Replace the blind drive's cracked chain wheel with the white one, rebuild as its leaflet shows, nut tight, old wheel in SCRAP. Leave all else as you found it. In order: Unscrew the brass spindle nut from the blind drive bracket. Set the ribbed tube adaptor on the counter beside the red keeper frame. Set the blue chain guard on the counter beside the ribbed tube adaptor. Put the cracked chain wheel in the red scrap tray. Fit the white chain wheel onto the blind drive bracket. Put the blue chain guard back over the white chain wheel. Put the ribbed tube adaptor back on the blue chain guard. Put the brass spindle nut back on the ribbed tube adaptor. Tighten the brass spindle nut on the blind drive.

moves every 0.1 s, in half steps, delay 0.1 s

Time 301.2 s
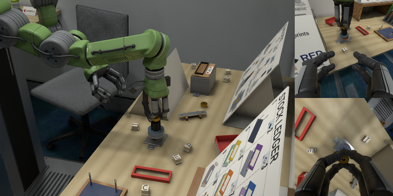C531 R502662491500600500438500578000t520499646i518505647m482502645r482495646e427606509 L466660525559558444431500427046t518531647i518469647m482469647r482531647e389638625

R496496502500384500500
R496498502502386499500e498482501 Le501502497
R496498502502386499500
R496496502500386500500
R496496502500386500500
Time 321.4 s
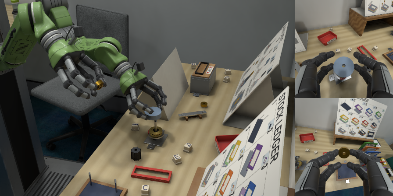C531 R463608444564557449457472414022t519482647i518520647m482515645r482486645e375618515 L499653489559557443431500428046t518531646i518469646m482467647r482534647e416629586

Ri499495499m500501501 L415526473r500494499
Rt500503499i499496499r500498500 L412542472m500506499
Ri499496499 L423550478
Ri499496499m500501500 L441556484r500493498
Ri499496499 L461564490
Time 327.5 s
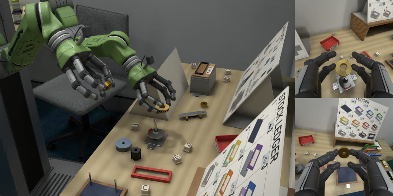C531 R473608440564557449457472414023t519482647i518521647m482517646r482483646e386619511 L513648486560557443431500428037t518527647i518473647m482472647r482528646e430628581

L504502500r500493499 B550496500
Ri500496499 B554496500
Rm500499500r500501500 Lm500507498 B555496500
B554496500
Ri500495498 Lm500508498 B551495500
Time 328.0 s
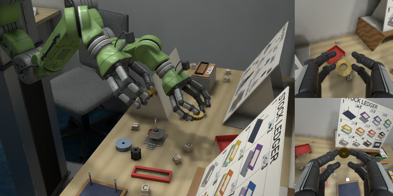C531 R501608430564558449457472414023t519482647i518521647m482517646r482483646e412619501 L541649476559557443431500428037t518527647i518473647m482472647r482528647e456628571

Lr500492498 B547496500
Ri500496499r500499500 B540497500
Ri500497499m500501500 B532498500
Lm500508498 B523498500
Lr500491498 B513499500
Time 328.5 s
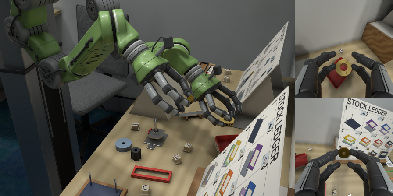C531 R519608423564558449457472414023t519481647i518521647m482517646r482483646e430619494 L559649469559557443431500428037t518527647i518473647m482472647r482528647e474628564

Rt500504499i500495499m500499500r500501500
Rt500505499i500493498m500497499r500503499 Lm500509498
hold
Ri500494498
Rt500503499i500495499m500501500r500499500
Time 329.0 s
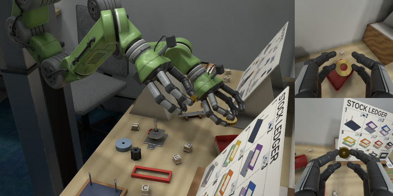C531 R519608423564557449457472414022t519482647i518520647m482515645r482485645e431619494 L559648469559557443431500428037t518527647i518473647m482472647r482528647e475628564

Lr500490498
Ri500496499m500502501
Rr500499501
Rt500502499 Lm500510498
Ri500496499m500501500r500499500
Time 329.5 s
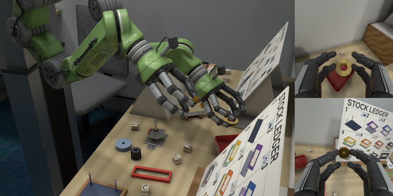C531 R520608423564557449457472414023t519482647i518521647m482517646r482483646e432619494 L560649469559557443431500428037t518527647i518473647m482472647r482528647e475628564

hold
Ri500497499 L501502502r500489498
Rr500499500 L505512502504496505500
Rt500504499i500495499m500498500r500501500 L510526504507490510500
Rt500505498i500494498m500497499r500503499 L517540504510484513500r500489497
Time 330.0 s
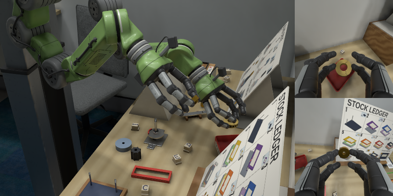C531 R520608423564557449457472414023t519481647i518521647m482517646r482483646e432619494 L561651469559561447433499426037t518527647i518473647m482472647r482527647e477627562

Ri500493498m500496499 L519552503513480516500m500511497
Ri500494498m500498499 L520552502513478516500
Rt500504499m500501500r500500501 L520550502513480516500
Rm500501500r500499500 L517540504510484513500
L510526504506488508500
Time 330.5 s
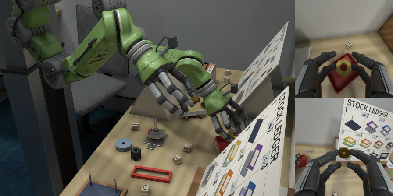C531 R520608423564557449457472414022t519482647i518520647m482515645r482485646e431619494 L566665469557574464447500415037t518527647i518473647m482472647r482527647e483620553

Ri500495499 L504512505504494505500m500512497
Rt500503499m500501501
L497498503
Rt500504499
hold
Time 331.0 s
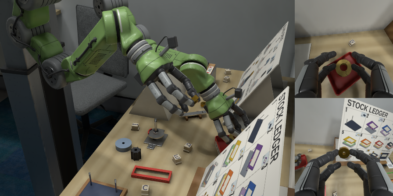C531 R520608423564557449457472414023t519482647i518520647m482516646r482484645e431619494 L567667470557576467449500414037t518527647i518473647m482472647r482527647e484619552

Rt500503499r500499501
Ri500496499
Rm500501500 Lr500488497
Rr500499500 L498502501m500513497
Ri500497499 L498516494
Rt500502499 L496530491498498501500r500488496
L497534493
Rt500503499i500495499r500501500 L499534498
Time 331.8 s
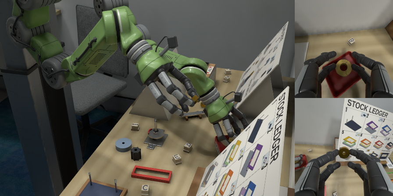C531 R520608423564557449457472414023t519481647i518521647m482517646r482483646e431619494 L567672468557576467450500413037t518527647i518473647m482473647r482527646e485618550

Rt500506499i500492498m500496499r500504499 L500524500
Rt500507498i500490497m500494498r500506498 L497518503t500504500i500496500m500509497r500492497
Lt500508500i500492500m500504498r500498498
Rt500505498i500493498m500499500r500501500 Lm500502498r500499499
Rt500504499i500494498m500502501r500498501 L499498503m500501499r500500499
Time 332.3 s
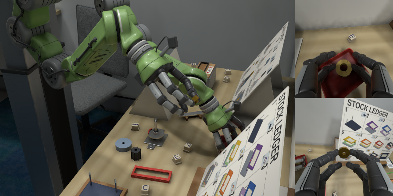C531 R520608423564557449457472414022t519482647i518520647m482512645r482488644e431619494 L567677468557576467450499413048t518532647i518468647m482472646r482529645e485617549

Rt500503499i500495498m500503501r500497501 Lm500500499r500500499
Rm500503501r500497501 Lt500501500m500498500r500501500
Ri500496499r500497501 Lm500497500r500502501
Rt500503499i500497499m500502500 Lm500497501r500503501
Rm500502500 Lm500495501r500504501
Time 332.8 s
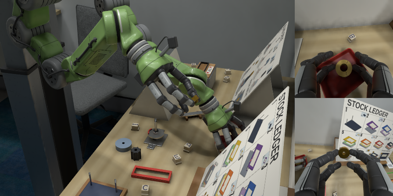C531 R520608423564557449457472414023t519482647i518520647m482515646r482484646e431619494 L567677468557576467450499413053t518535646i518466647m482470645r482531646e485617549

Rr500499500
Rr500499500
Rt500502499 L499492503
L499474503
Rt500503499i500495499m500499500r500501500 L499450503r500501500
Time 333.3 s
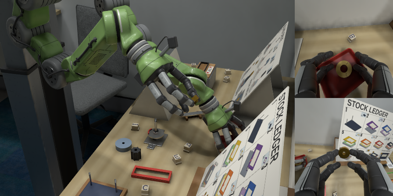C531 R520608423564557449457472414023t519481647i518521647m482517646r482483646e431619494 L567676468557576467450499413053t518535646i518465647m482466646r482534646e485618550

Rt500506498i500492498m500496499r500504499 L499426503
Rt500508498i500490497m500494498r500506498 L499410503
L499404503
Rt500505499i500493498m500499500r500501500 L499408503
Rm500502501r500498501 L499426503
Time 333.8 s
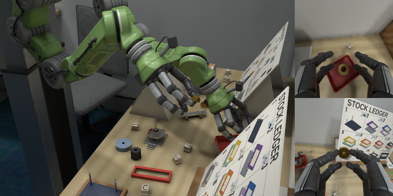C531 R520608423564557449457472414022t519482647i518520647m482512644r482488644e431619494 L567656468557575467450499413053t518535646i518465647m482466646r482535646e485616550

Rt500504498i500495498m500503501r500497501 L499448503
Rt500503499i500496499m500503501r500497501 L501472502
Rm500503501r500497501
Ri500496499
Rm500502500r500498500 L497498503
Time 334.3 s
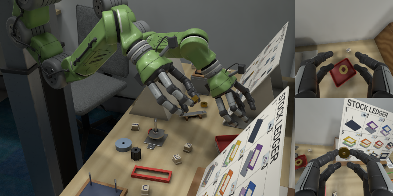C531 R520608423564557449457472414023t519482647i518521647m482516646r482484646e431619494 L567647468557576467450499413053t518535646i518465647m482466646r482535646e485614549

Rt500503499i500497499 B499500500
Rm500501500r500499500 B492501500
B480502500
Ri500496499 B467503500
Ri500495499m500499500r500501500 B455504501
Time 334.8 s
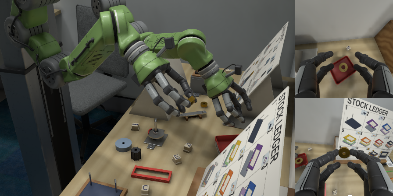C531 R514609425563558449457472414023t519482647i518521647m482517646r482483646e424619497 L561648470556576467450499413053t518535646i518465647m482466646r482535646e478614552

Rt500504499 B445504501
B439505501
Rt500503499 B436505500
Ri500496499m500501500 B437506500
Rr500499500 L504502500500500500500 B440505501
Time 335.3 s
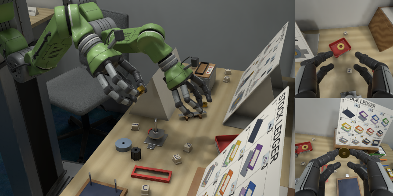C531 R483608437564557449457472414023t519482647i518521647m482516646r482484646e395619508 L530646482557575467450500413053t518535646i518465647m482466646r482535646e449614563

B446505501
B455504500
Rt500502499i500497499 B467503500
B480502500
Rt500503499i500496499
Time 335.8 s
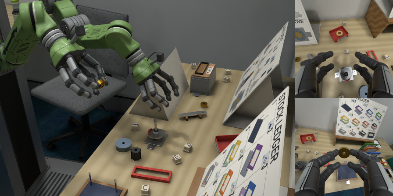C531 R462607445564557449457472414023t519482647i518521647m482517646r482483646e376619515 L510646491557575467450500413053t518535646i518465647m482466646r482535646e429614571

Rt500505498i500494498m500498499r500502499
Rt500507498i500491498m500495499r500505499
Rm500495499r500505499
Ri500490497m500495499r500505499
Rt500505499i500492498m500499500r500501500
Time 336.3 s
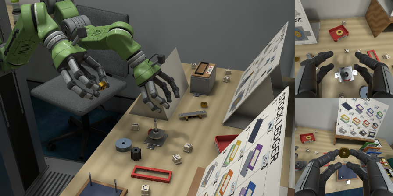C531 R464609445564558449457472414022t519483647i518520647m482512645r482488645e375619516 L511647490557576467450500413053t518535646i518465647m482466646r482535646e429614571

Rt500504499i500493498m500502501r500498501
Ri500495499m500504501r500496501
Rt500503499
Ri500496499m500503501r500497501
Li500499500m500499500r500501500
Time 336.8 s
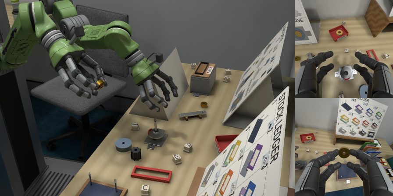C531 R464608445564558449457472414023t519482647i518521647m482515646r482485646e375619516 L511647490557575467450500413053t518535646i518465647m482466646r482535646e429614571

L480494515500498500500
Rt500502499i500496499m500501500r500499500 L458490530500496500500
L437486546499492498500
Ri500497499m500501500r500499500 L421482559499488498500
L411482567502486499500
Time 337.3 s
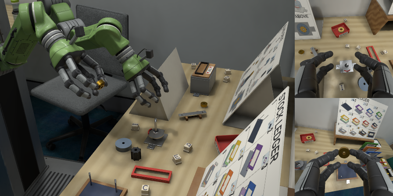C531 R464608445564557449457472414023t519482647i518521647m482517646r482483646e375619516 L499644499559575470455499411054t518535646i518465647m482465646r482535646e420621578

Rm500501500r500499500 L409482568502488499500
L419484575502488499500
L432486587502486499500
L456488598502484499500
Rt500503499i500496499m500499500r500501500 L480490608502484499500
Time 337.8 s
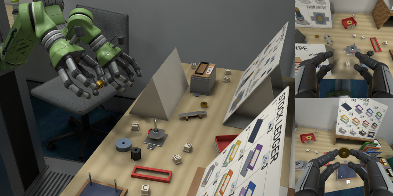C531 R464608445564557449457472414023t519482647i518521647m482518646r482482646e375619516 L480640519563574477466500406054t518535646i518465647m482465646r482535646e407629594

L502494614502484499500
L517498614501484497500
L528500610501484497500
L535498609501484497500
Rm500501500r500499500 L539498609501486497500
